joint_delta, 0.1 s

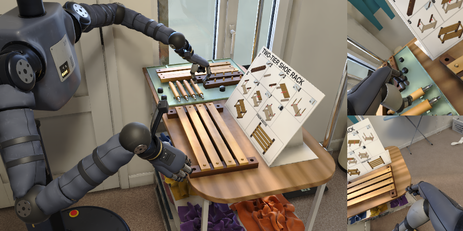R joints 17 34 -1 115 63 -93 59, 480 -202 164, -20 74 -65, 89 -15 -44, 96, tips 15 -12 123, 21 106 124, 4 106 125, -13 107 122, -28 104 102. L joints 44 75 -61 102 43 -55 61, 531 449 73, 0 0 -100, -93 -36 0, 26, tips 15 -26 124, 23 -67 125, 6 -67 125, -10 -40 66, -22 -39 59. Torso joints 768. Base. Camera 587 -968 806, -10 83 -55, 99 12 -1

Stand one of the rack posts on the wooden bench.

R501500500498500501498500t500500500 L488507497490498522500501t500501500i500500500m500500500r500500500l500500500 B500500500
